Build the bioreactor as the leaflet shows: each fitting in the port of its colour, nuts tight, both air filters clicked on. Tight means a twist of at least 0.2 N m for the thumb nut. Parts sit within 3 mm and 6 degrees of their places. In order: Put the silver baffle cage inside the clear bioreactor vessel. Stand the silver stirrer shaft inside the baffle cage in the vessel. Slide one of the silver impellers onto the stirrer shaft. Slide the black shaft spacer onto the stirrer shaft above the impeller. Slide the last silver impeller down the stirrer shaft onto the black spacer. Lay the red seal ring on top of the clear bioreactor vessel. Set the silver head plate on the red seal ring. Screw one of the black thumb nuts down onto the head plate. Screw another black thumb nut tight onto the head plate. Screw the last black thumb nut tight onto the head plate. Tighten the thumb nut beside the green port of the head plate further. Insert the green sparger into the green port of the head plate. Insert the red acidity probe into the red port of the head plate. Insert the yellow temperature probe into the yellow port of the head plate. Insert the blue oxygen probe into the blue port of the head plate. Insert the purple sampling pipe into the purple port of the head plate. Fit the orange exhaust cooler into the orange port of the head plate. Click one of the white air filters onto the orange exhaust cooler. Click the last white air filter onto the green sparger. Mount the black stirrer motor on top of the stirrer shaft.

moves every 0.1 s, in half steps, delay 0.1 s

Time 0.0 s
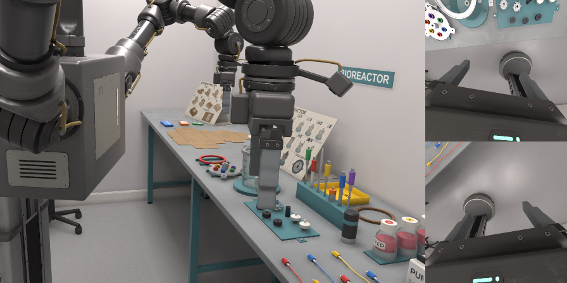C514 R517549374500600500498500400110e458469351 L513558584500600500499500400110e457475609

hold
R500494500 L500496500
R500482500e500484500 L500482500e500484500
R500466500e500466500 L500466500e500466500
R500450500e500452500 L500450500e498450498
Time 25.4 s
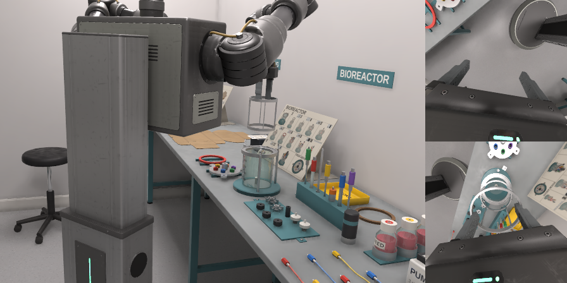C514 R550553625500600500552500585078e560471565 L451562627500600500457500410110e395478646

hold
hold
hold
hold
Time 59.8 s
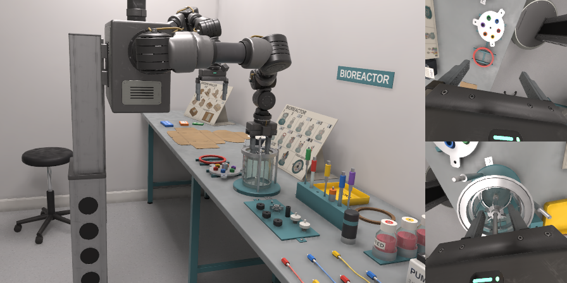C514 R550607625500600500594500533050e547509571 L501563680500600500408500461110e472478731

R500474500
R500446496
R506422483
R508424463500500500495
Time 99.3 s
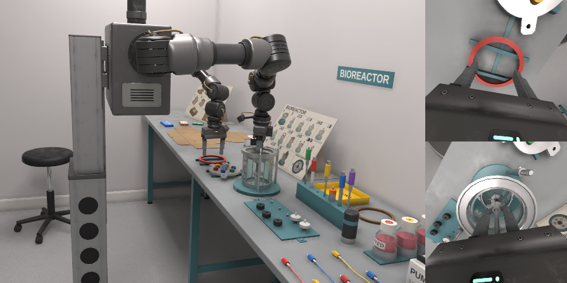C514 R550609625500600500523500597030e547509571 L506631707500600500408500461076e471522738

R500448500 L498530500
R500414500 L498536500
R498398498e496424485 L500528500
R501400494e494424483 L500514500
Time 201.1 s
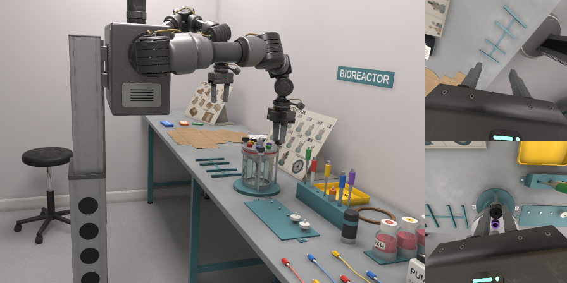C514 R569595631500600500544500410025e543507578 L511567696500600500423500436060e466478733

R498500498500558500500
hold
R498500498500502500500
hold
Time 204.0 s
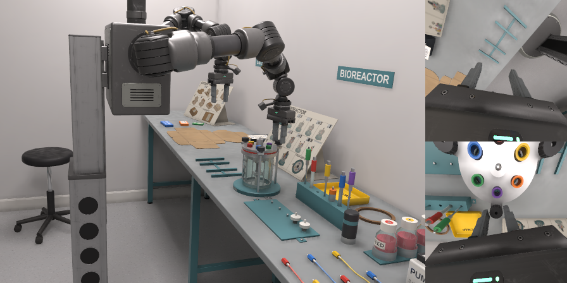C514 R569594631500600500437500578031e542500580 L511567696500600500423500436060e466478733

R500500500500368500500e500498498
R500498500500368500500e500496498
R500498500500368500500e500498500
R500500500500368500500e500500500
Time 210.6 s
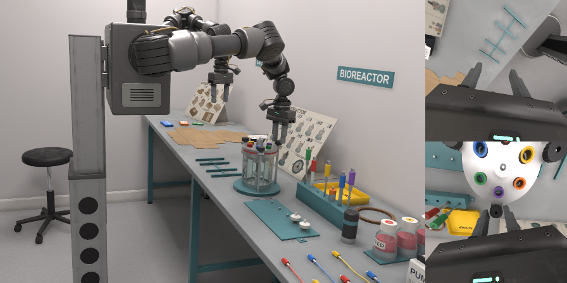C514 R569594631500600500431500572031e542500580 L511567696500600500423500436060e466478733

R498498500500366500500e500496498
R500498500500368500500e500496498
R502500498500368500500e500500500
R500500500500368500500e500500500
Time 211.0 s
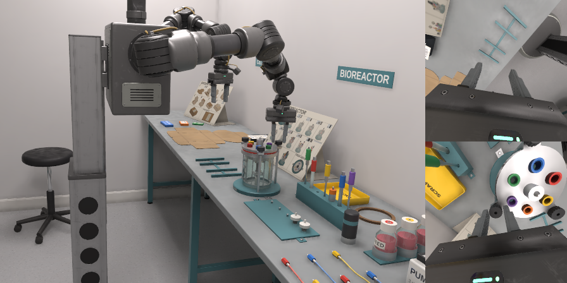C514 R569594631500600500400500491031e542499580 L511567696500600500423500436060e466478733

R500500500500368500500e500500500
R500498500500366500500
R500498498500396500482
R500498498500440500500
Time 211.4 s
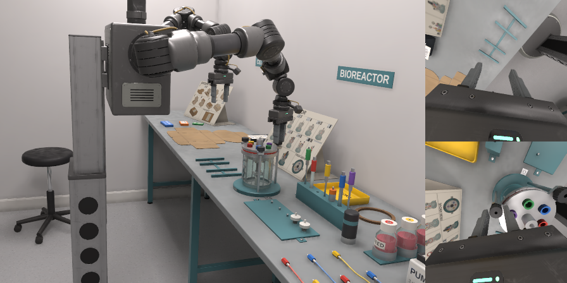C514 R569594631501600500444500417031e541499580 L511567696500600500423500436060e466478733

hold
hold
hold
hold
R500500500500528500500
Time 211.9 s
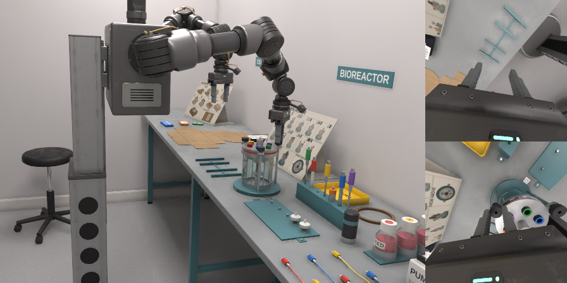C514 R569594631500600500457500410025e541497581 L511567696500600500423500436060e466478733

R500500500500574500500
R500500500500614502500
R500500500500630502500
R498500500500632500500
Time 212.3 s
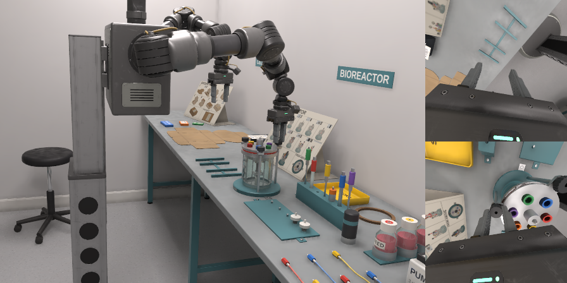C514 R569594631500600500418500443025e542499580 L511567696500600500423500436060e466478733

R498500500500632500500
R498500498500634500500
R498500498500634500500e502518498
R498500498500634500500e502508498
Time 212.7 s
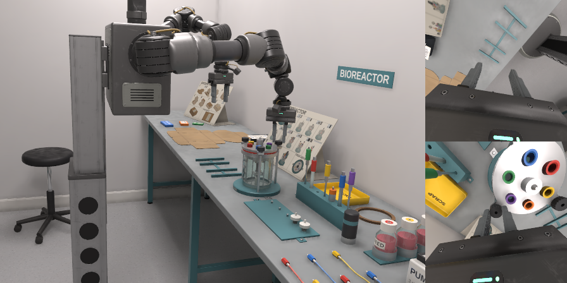C514 R569594631500600500404500528025e543505579 L511567696500600500423500436060e466478733

R498500500500634500500e502500498
R500500500500632500500e502498498
R500500500500630500500e502498498
R500500500500632500500e502498498
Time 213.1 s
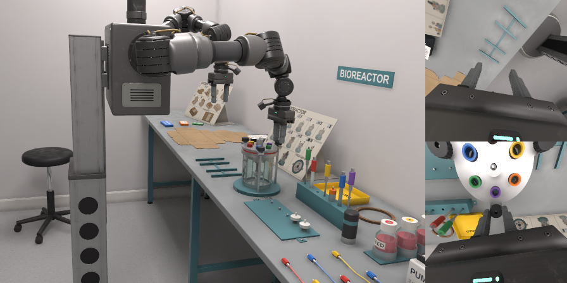C514 R569594631500600500463500593025e543506579 L511567696500600500423500436060e466478733

R500500500500634500500e502500498
R500500500500634500500e502502498
R500500500500632500500e502502498
R500500500500634500500e500498500
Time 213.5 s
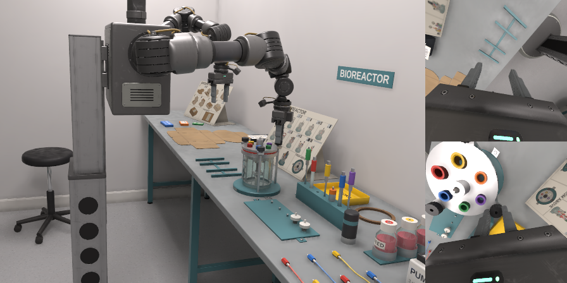C514 R569594631500600500549500587025e543506579 L511567696500600500423500436060e466478733

R500500500500634500500e500498500
R500500500500632500500e500500500
R500500500500634500500e505502494
R500500498500632500500e502502496
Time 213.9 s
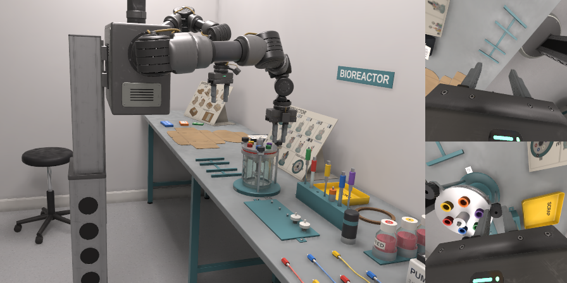C514 R569594631500600500599500517025e543506579 L511567696500600500423500436060e466478733

R500500498500634500500e502500496
R500500498500632500500e500494498
R500500500500632500500
R500500500500634500500
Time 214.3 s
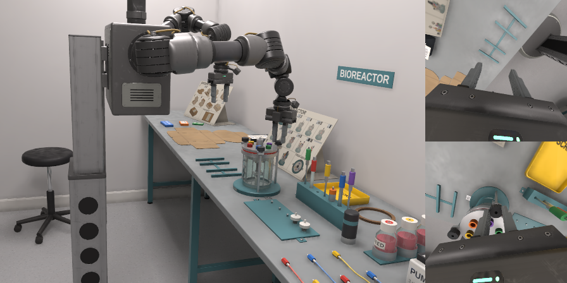C514 R569594631500600500575500434025e543506578 L511567696500600500423500436060e466478733

R500500500500634500500e504524498
R500500500500606500500
R500500498500558500500
hold
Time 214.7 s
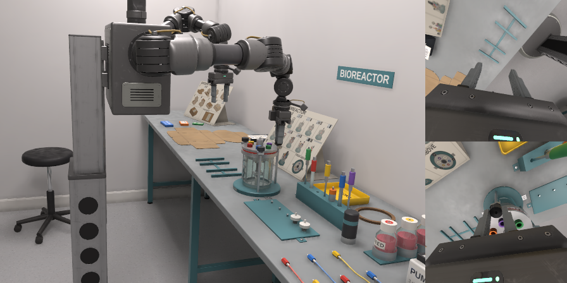C514 R569594631500600500506500400025e544510578 L511567696500600500423500436060e466478733

hold
hold
R500500500500500500510
R500500500500500500506
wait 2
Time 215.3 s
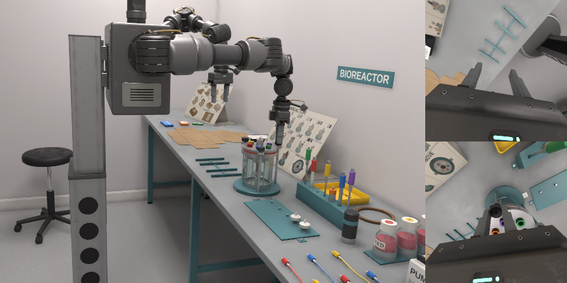C514 R569594631500600500503500400026e544511578 L511567696500600500423500436060e466478733

hold
hold
R498500500500474500500
R498500498500428500500
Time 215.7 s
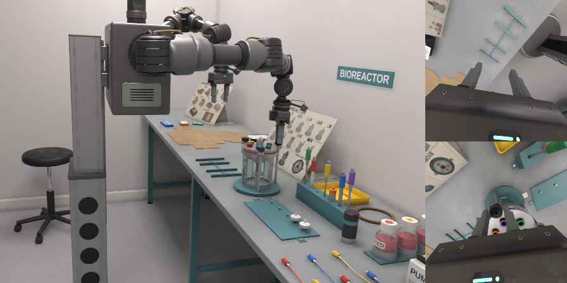C514 R569595631500600500503500400031e544511578 L511567696500600500423500436060e466478733

R500498498500390500500
R500498500500374500500e498470502
R500500502500370500500
R498500500500370500500
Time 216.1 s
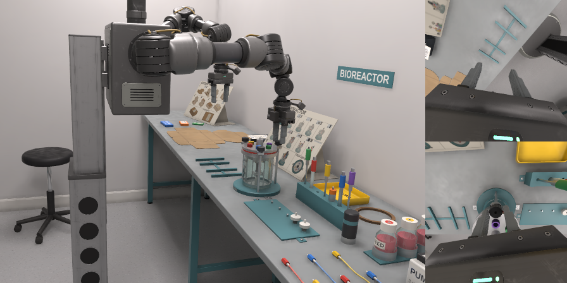C514 R569594631500600500560500420031e544507578 L511567696500600500423500436060e466478733

R500500500500372500500
R500500498500372500500e491466507
R500498498500372500500e493474505
R498498498500370500500e496484504
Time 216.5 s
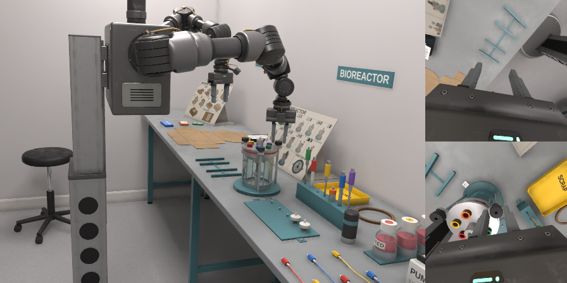C514 R569595631500600500600500494031e542502580 L511567696500600500423500436060e466478733

R498498502500370500500e500496498
R500500500500372500500e500500500
R502500500500398500482
R500500498500444500500e502502496
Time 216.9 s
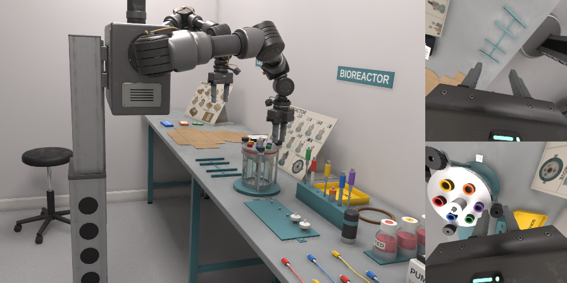C514 R569594631500600500568500573031e542500580 L511567696500600500423500436060e466478733

R500500500
hold
R500500498500500500500
hold
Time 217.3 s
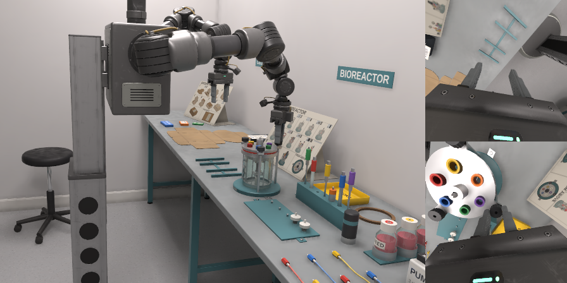C514 R569594631500600500548500588025e542500580 L511567696500600500423500436060e466478733

R500500498500522500500
R500500500500562500500
R500500500500596500500
R500500500500608500500
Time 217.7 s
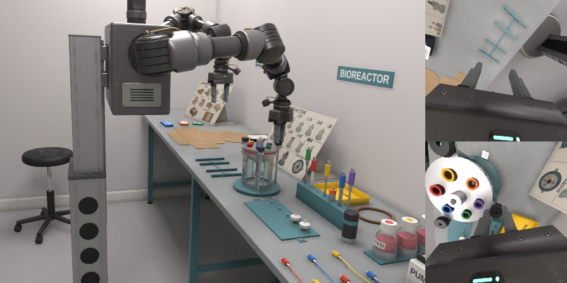C514 R569594631500600500569500573025e542501579 L511567696500600500423500436060e466478733

R500500498500610500500
R500500498500610500500e502516498
R500500498500610500500e502510498
R500500498500610500500e500504500
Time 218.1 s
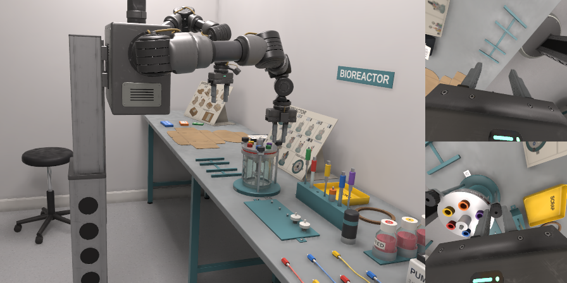C514 R569594631500600500600500507025e543506579 L511567697500600500423500436060e466478733

R500500498500604500500e500502500
R498500498500592500500e502496496
R498500498500580500500
R498500498500572500500e500498500
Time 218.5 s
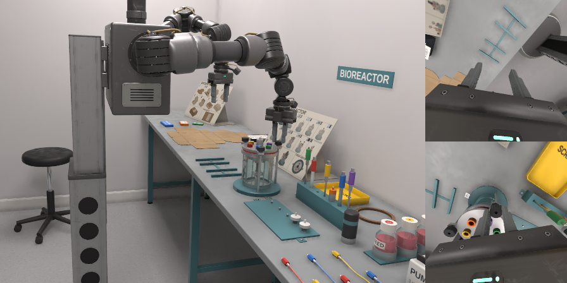C514 R569594631500600500583500444025e543506579 L511567696500600500423500436060e466478733

R498500498500566500500
R498500500500560500500
R500500500500550500500
R500500500500540500500
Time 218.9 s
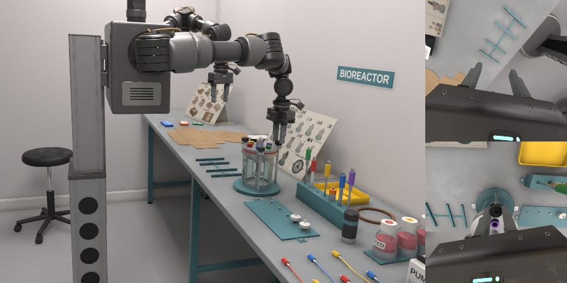C514 R569594631500600500553500415025e544507578 L511567696500600500423500436060e467477733

R500500500500526500500
R500500500500514500500
hold
hold
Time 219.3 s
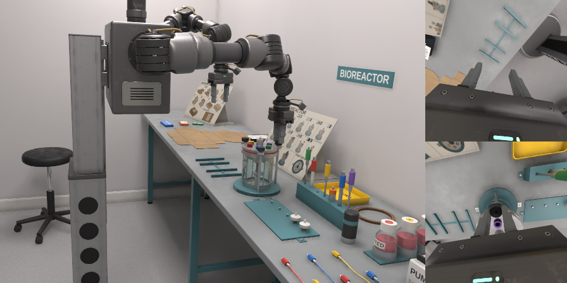C514 R569594631500600500540500408025e544508579 L511567696500600500423500436060e467477733

R500500500500502500510
R500500500500502500508e500492500
hold
hold
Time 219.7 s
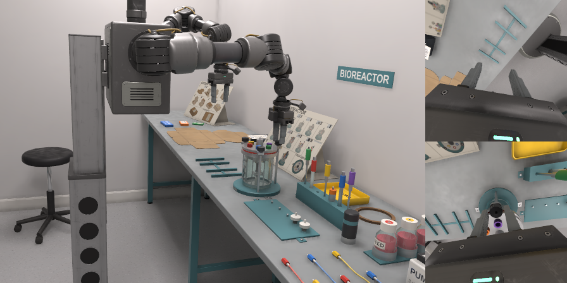C514 R569595631500600500540500408033e543508579 L511567696500600500423500436060e466477733

hold
hold
R498478498500494500500
R497458494500482500500e504456484
R488454483500450500500e507440473
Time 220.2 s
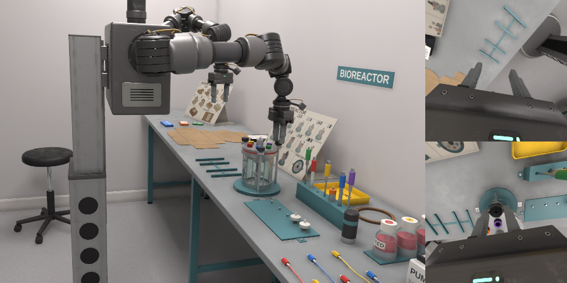C514 R569593631500600500540500409033e543507578 L511567696500600500423500436060e466478733

R477468471500416500500e510440461
R470482462500392500500
R468490458500378500500
R468496458500376502500
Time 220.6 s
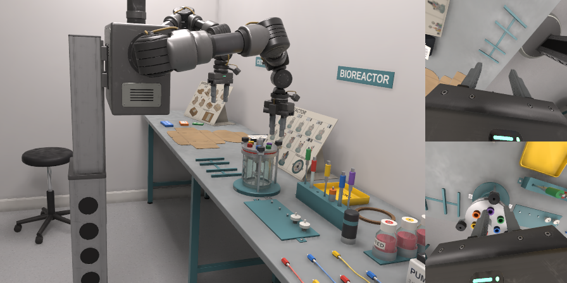C514 R565587627501600500579499438033e545496572 L511567696500600500423500436060e466478733

R468500458500374502500e504458464
R466502458500372502500
R466504458500370500503
R466506458500372500500
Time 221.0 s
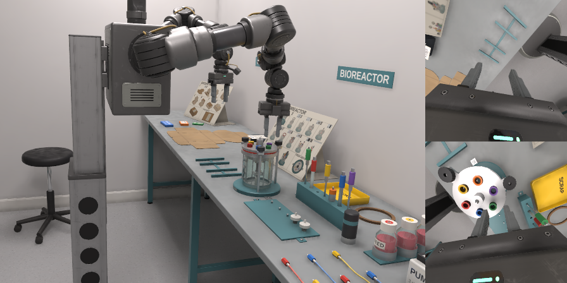C514 R559586618500600500598500518033e546488564 L511567696500600500423500436060e466478733

R469510456500372500500
R468512458500376500500e503484474
R470514461500380500500
R473518467500398500500e508506479
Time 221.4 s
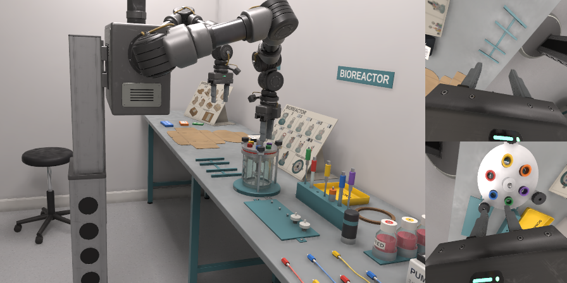C514 R552588610500600500550500587036e547483559 L511567696500600500423500436060e466478733

R481522476500422500500e512520481
R488528485500456500500
R497526494500484500500
R500518498
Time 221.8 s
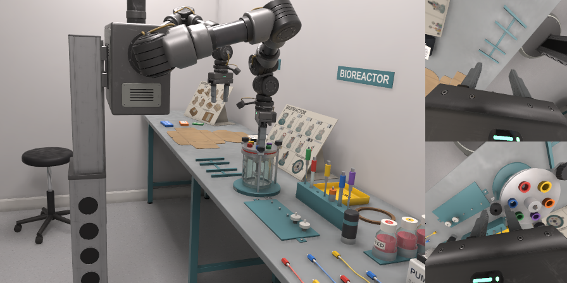C514 R548592605500600500497500600036e548485555 L511567696500600500423500436060e466478733

hold
R500500502500500500500
hold
hold
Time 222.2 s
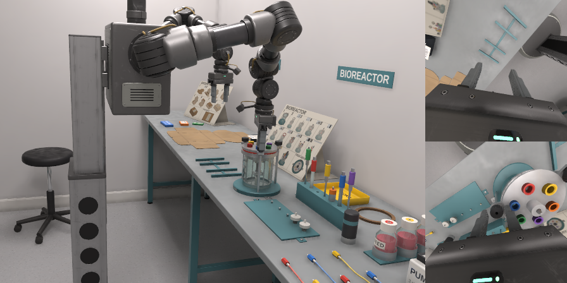C514 R548595605500600500496500600036e549487556 L511567696500600500423500436060e466478733

R500500500500500500478
hold
hold
hold
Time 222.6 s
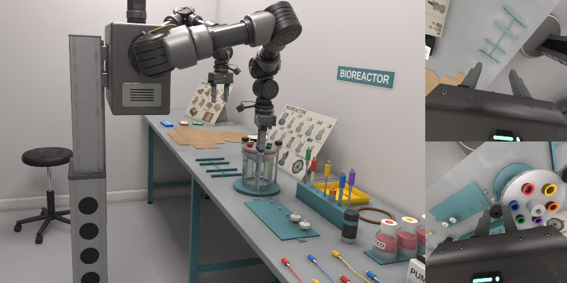C514 R548595605500600500496500600026e549487556 L511567696500600500423500436060e466478733

hold
hold
R500500498500526500500
R500500498500574500500
R500500498500614500500e509524487
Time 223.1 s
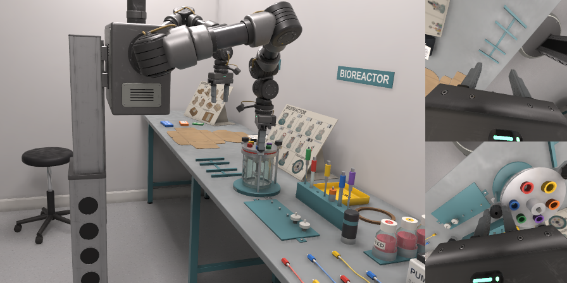C514 R548595605500600500507500600025e549487556 L511567696500600500423500436060e466478733

R500500498500630500500
R500500498500632500500e507520491
R500500498500632500500
R498500498500622500500
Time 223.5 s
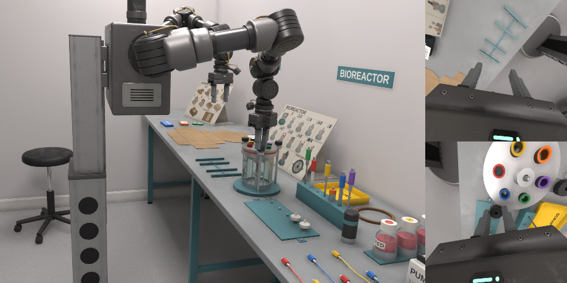C514 R548595605500600500580500560025e551492553 L511567696500600500423500436060e466478733

R498500498500602500500
R498500498500584500500
R498500498500572500500e502508496
R498500498500564500500
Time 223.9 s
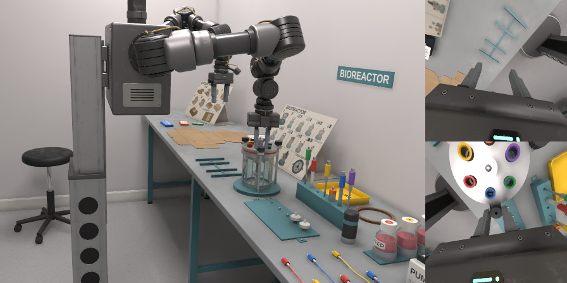C514 R548595605500600500600500497025e552496551 L511567696500600500423500436060e466478733

R498500498500558500500
R498500498500550500500
R498500498500540500500
R498500498500528500500
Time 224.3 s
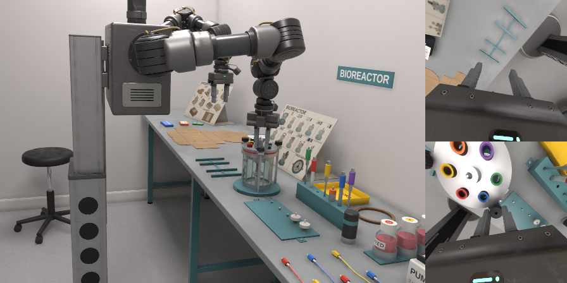C514 R549595605500600500593500463026e552498551 L511567696500600500423500436060e466478733

hold
R498500500500506500500
hold
hold
R498500500500502500510
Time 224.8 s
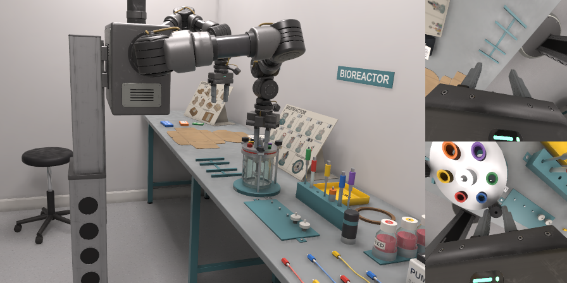C514 R548595605501600500589500455025e553499550 L511567696500600500423500436060e466478733

R498500500500502500507
hold
hold
hold
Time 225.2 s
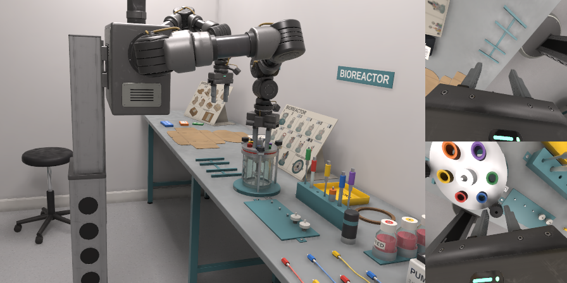C514 R548595605501600500589500454032e553499550 L511567696500600500423500436060e466478733

hold
R502480500
R510462499
R538456498
R567468495
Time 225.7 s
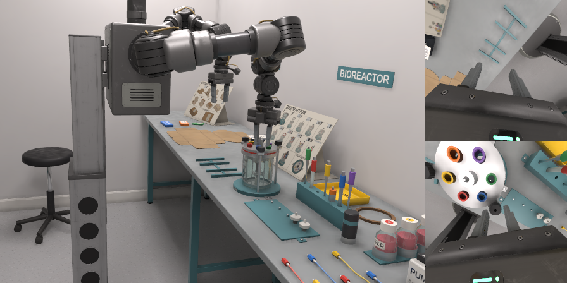C514 R550590605501600500589500454032e552496550 L511567696500600500423500436060e466478733

R593476492e496480496
R606482491
R612484492500500500500
R608488492
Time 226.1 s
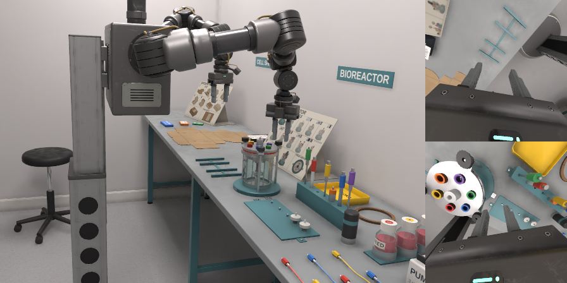C514 R568586604500600500589500454032e552493549 L511567696500600500423500436060e466478733

R597492493
R581498495
R561502497
R543502497
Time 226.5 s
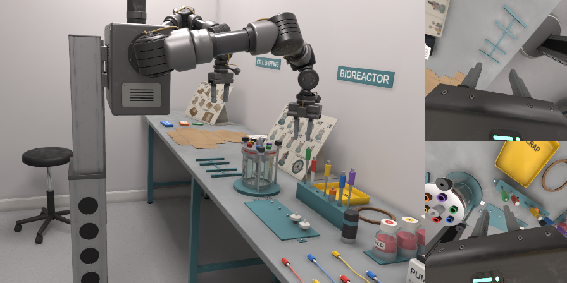C514 R586584602500600500589500454032e551494554 L511567696500600500423500436060e466478733

R526504499
R514506500
R506506499
hold
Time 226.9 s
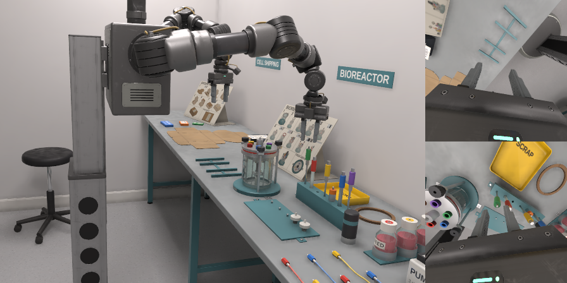C514 R591585602500600500589500454032e550497558 L511567696500600500423500436060e466478733

hold
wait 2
R502520500
R504540498
R504556498
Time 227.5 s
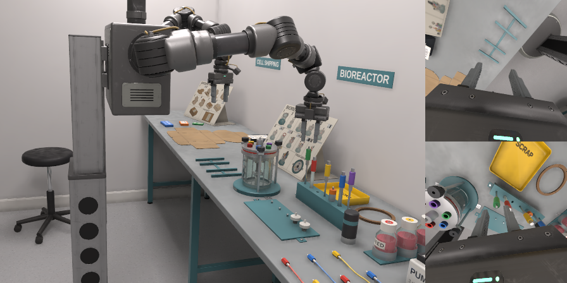C514 R591586602500600500589500454032e551498558 L511567696500600500423500436060e466478733

R502554498
R500546500
R498534498
R500516500e502506500
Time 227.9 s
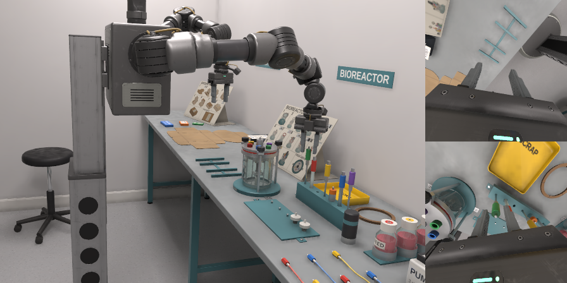C514 R591597602500600500589500454032e551505559 L511567696500600500423500436060e466478733

Re500500502
hold
R500500500500500500475
hold
